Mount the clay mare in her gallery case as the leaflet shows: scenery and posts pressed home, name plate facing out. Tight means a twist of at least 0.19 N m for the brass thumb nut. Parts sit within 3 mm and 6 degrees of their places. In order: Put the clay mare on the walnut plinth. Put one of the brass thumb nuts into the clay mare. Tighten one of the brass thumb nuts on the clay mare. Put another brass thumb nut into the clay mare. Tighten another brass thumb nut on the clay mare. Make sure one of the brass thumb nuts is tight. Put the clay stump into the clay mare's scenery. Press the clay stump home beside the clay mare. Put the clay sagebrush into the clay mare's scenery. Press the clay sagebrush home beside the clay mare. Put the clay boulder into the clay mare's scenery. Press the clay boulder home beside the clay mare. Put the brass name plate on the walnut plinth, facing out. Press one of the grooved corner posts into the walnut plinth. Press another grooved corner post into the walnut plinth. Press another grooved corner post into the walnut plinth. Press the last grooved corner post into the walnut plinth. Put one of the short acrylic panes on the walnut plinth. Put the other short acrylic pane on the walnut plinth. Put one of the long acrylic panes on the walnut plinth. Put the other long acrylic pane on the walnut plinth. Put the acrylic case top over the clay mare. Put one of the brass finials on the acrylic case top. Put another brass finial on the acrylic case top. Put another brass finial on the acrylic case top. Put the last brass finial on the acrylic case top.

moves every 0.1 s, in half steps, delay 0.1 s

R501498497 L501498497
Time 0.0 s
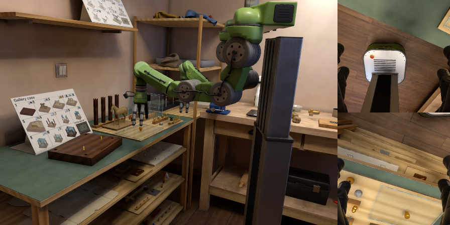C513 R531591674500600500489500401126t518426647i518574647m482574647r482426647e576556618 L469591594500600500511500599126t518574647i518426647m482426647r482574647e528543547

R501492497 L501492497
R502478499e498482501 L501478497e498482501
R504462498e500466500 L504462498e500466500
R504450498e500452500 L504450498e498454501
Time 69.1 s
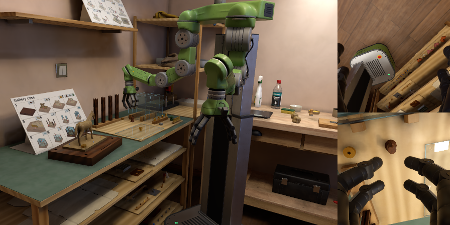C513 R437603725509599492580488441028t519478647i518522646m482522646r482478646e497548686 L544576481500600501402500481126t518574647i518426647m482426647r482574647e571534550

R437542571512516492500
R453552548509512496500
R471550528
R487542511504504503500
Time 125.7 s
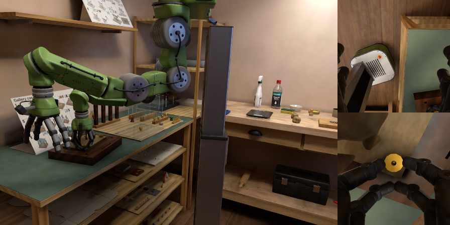C513 R405616556498599512599500516022t517481646i518520646m482508642r482493642e474554587 L407576457501600500412500548126t518574647i518426647m482426647r482574647e472534494

Ri500501499m500501499r500499499
hold
Rm500501500r500499500
R506498504500486500500t500501500
R511496504500458500500t500500501m500506502r500493502
R513496504500436500500t500499501i500500501m500509503r500491503
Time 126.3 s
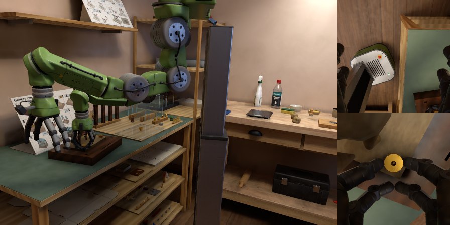C513 R406616556497599512597500523023t518481645i518520645m482509642r482492642e474554588 L407576457501600500412500548126t518574647i518426647m482426647r482574647e472534494

R513496507501428502500m500508503r500492503
R513500509501428502500m500506503r500494503
R512502510500428500500m500503501
R509502509500442500500r500498501
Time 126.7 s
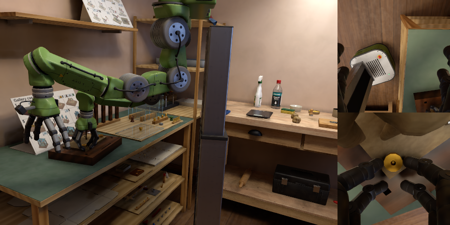C513 R408615557491599509574500568025t518480646i518520646m482517645r482483645e480556590 L407576457501600500412500548126t518574647i518426647m482426647r482574647e472534494

R505500506500470500500m500501500
Rt501500500m500502501r500498500
Ri500501500
Rt501499500m500502501
R503500501500502500500r500499500
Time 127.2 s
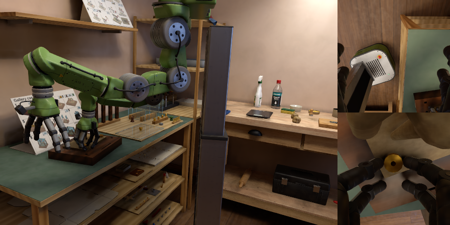C513 R408616558490599507559500581025t518480646i518521646m482520646r482480646e482557592 L407576457501600500412500548126t518574647i518426647m482426647r482574647e472534494

hold
R503498501499502498500t500505500i500495500m500495500r500504500
Rt500511500i500490500m500490500r500510500
Rt500505498i500491497m500491497r500508498
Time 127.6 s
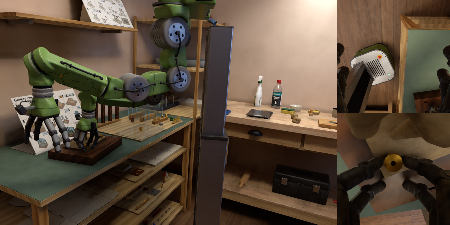C513 R409616558490599507560500580025t519480646i518520646m482520647r482480646e482557592 L407576457501600500412500548126t518574647i518426647m482426647r482574647e472534494

Rt500513494i500478490m500480490r500520491
Rt500522487i500465479m500471481r500529482
Rt500525487i500464479m500473483r500527483
R502498499500508500500t500527486i500463478m500475485r500525485
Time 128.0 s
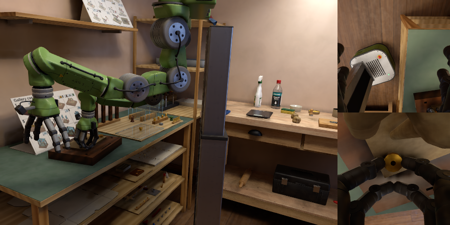C513 R409616558491599507560500580018t519483646i518517646m482505641r482494641e481557592 L407576457501600500412500548126t518574647i518426647m482426647r482574647e472534494

R499498498501522502500i500463479m500476486
R498498496501532502500t500526487
R498498496500536500500
R498498496500538500500
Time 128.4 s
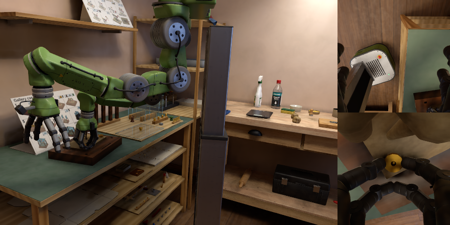C513 R408616557491599509572500570017t518484645i518517646m482505641r482495642e480556591 L407576457501600500412500548126t518574647i518426647m482426647r482574647e472534494

R498498496500538500500
R499498498500530500500
hold
hold
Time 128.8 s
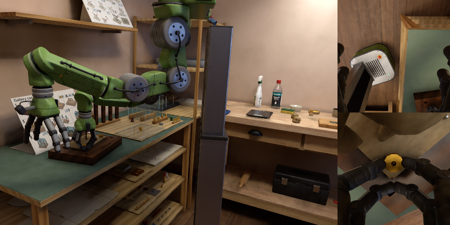C513 R407616556494599511585499552018t517484645i518517646m482505641r482495642e478556589 L407576457501600500412500548126t518574647i518426647m482426647r482574647e472534494

hold
Ri499462478
R501498502500510500500
R498498501500524500500
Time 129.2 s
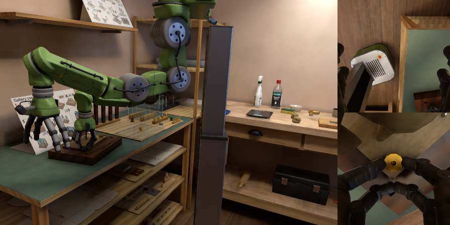C513 R407616556494599511586499551018t517484645i518517646m482505641r482495642e477555589 L407576457501600500412500548126t518574647i518426647m482426647r482574647e472534494

R497498499500536500500i499462478
R495498503501538502500i499462478
R494498505501538502500i499464479
R493498508501538502500i498464479
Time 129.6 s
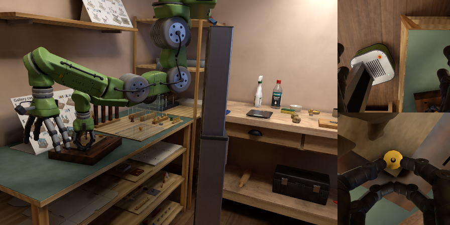C513 R407616555497599512595499531015t517484645i518515646m482505641r482495642e475555588 L407576456500600500412500548126t518574647i518426647m482426647r482574647e472534494

R496498509500530500500i498464479
R498498510500516500500i498464478
Ri498464478
Ri498464478
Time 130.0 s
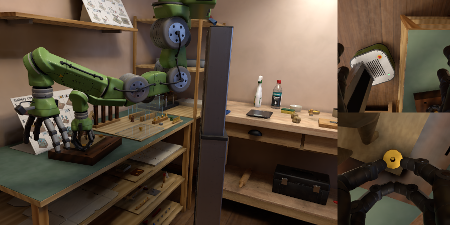C513 R406616555499599512599499515015t516484645i518515646m482505641r482495642e473554587 L407576457501600500412500548126t518574647i518426647m482426647r482574647e472534494

R501498511501502502500i498464478
Ri497464478
Rt503525487i497464478
R502498504500500500500i497464478
Ri497464478
Ri497464478
Ri496464479
